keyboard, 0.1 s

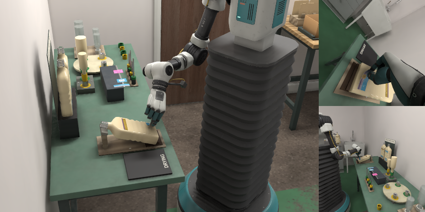R -15 893 1290, -33 94 -9, 11 -6 -99, 0, tips 15 40 124, 17 52 125, 6 44 68, -10 42 60, -21 40 55. Base. Camera 987, 1 53 85, 100 -1 0

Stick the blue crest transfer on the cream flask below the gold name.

> a1 f4 s2 k1
